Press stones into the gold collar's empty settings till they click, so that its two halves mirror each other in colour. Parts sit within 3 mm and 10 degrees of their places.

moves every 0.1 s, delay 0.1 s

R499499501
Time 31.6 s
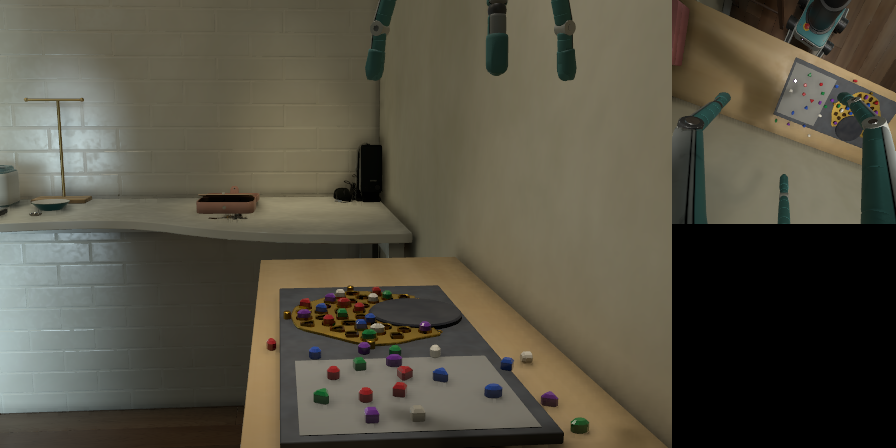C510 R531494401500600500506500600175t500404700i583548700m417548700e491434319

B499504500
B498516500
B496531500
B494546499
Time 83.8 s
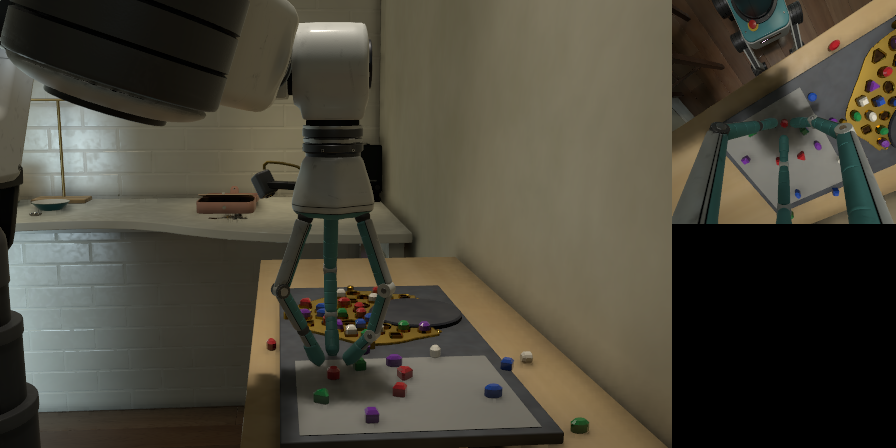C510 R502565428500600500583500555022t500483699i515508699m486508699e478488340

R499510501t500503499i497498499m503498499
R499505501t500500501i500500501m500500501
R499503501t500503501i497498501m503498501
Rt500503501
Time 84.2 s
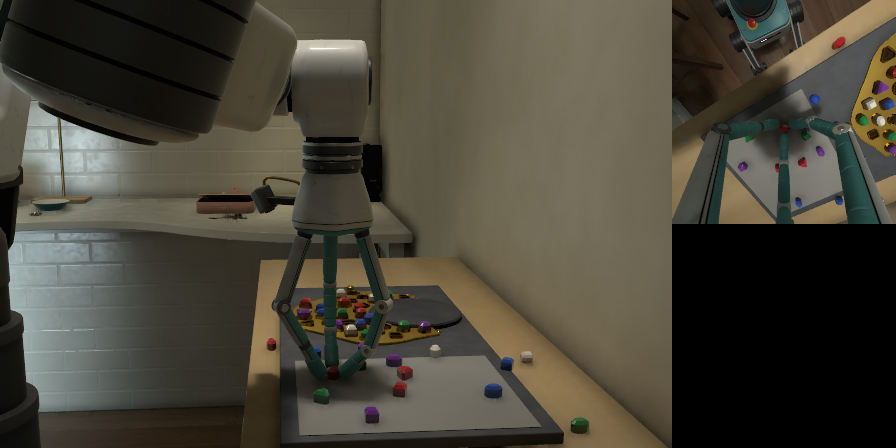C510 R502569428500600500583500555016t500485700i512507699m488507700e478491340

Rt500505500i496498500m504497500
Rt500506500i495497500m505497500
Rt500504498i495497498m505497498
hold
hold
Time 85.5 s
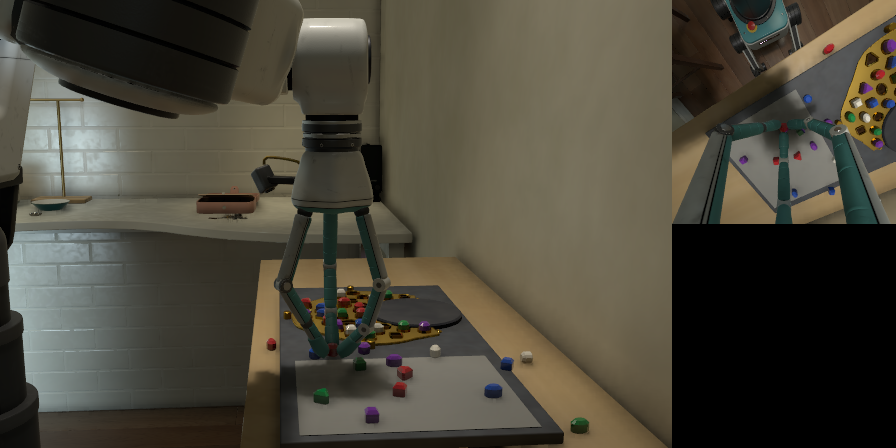C510 R502563431500600500583500555011t500488699i510506700m490505700e480488342

R497491564
R496493567e526501558
R496496567e522502559
R496499566e518502560
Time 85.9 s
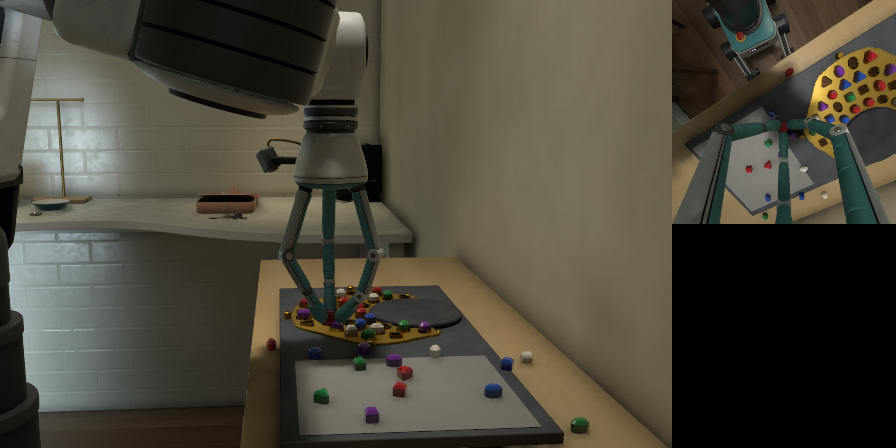C510 R501560450500600499583500555011t500488699i510506700m490505700e489488360

R496502566e514505560
R496504566e510505560
R496507563
R497509558
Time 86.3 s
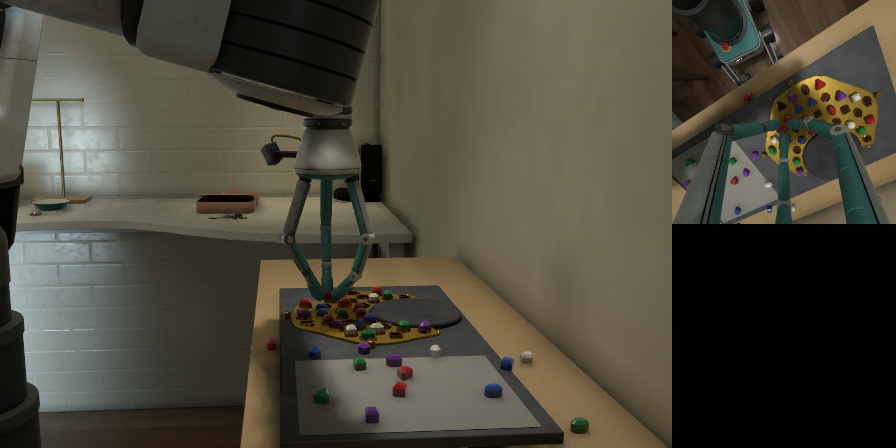C510 R500560475500600499583501555011t500488699i510506700m490505700e495490387

R497510545
R498510532
R498507517t500503500m505498498
hold
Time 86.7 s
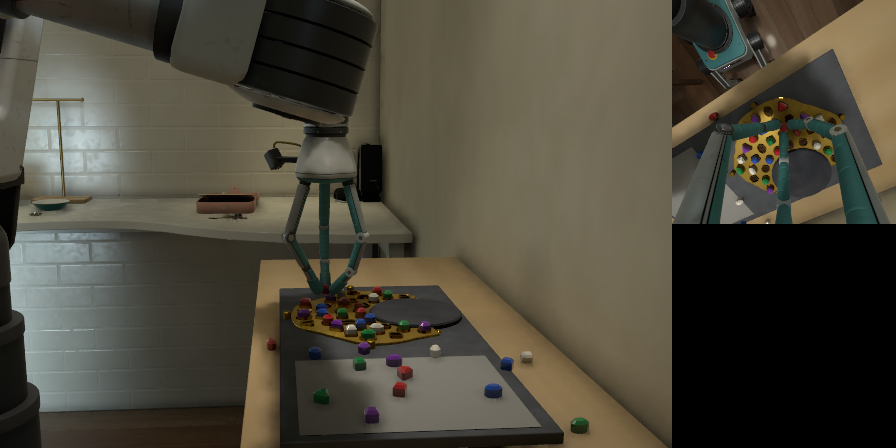C510 R499564489500600499583501555011t500488699i510506700m490505700e495491398

R499500502501501500500
hold
hold
hold
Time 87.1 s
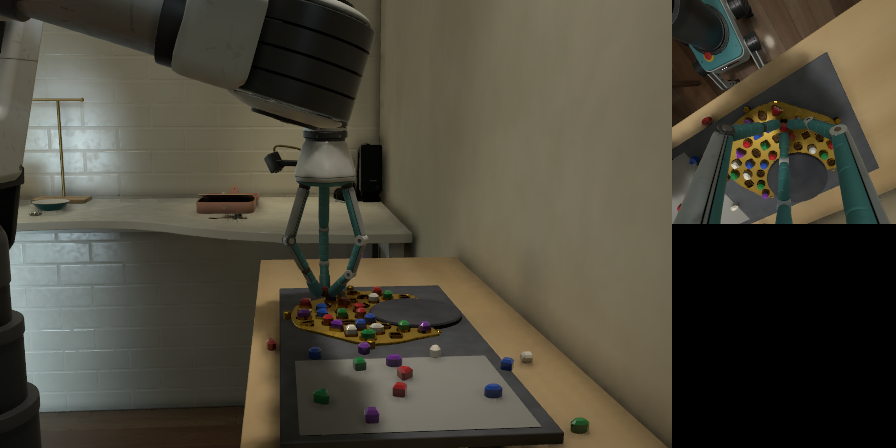C510 R499565490500600500584500555011t500488700i510506700m490506699e495492399

R499504501t500505498i492495497m508497497
R499508501t500506498m508496497
R499510501
R499509501t500504499i494496498m506497498
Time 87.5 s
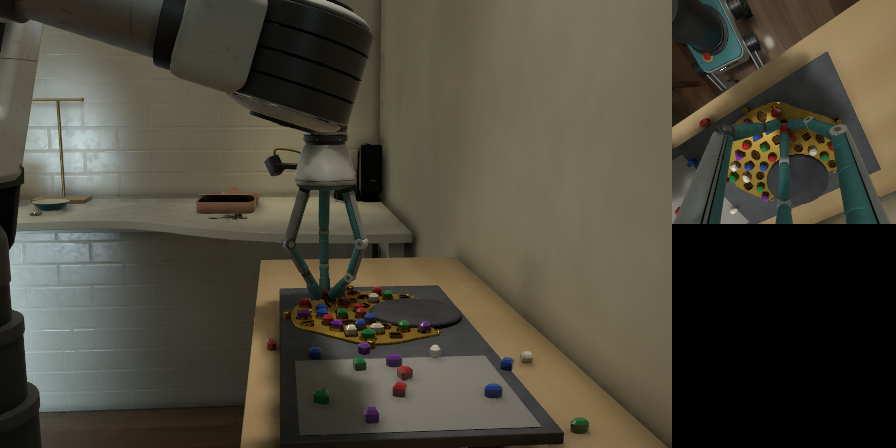C510 R499566491500600500584500555010t500488700i510506700m491506699e495493399

R499506500t500501499i498499499m502499499
R499504500t500499500i501500500m499500500
Rt500499500i501501500m499501500
Rt500498500i502502500m499501500
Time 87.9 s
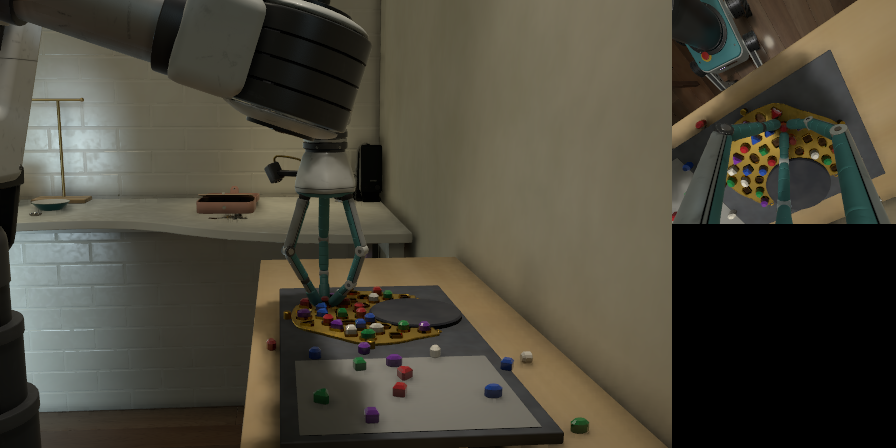C510 R499568490500600500584500555012t500487700i511505699m490506699e494494399

R499500501t500498500i503502501m498501500
R499497501t500498500i504503501
R499492501
R500488501i504504501
